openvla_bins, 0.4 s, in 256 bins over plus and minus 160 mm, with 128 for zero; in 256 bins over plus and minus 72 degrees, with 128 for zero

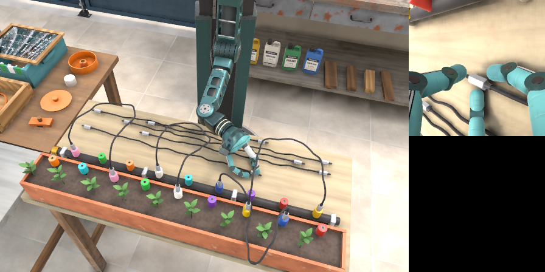R 158 114 1144, 51 84 15, -44 11 89, 28, tips 0 -23 153, 19 11 152, -19 11 152. Base. Camera 982, 0 -63 -78

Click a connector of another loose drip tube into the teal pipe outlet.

128 129 129 128 128 128 0 128 150 116 102 114 111 154 113 110 128 128 128
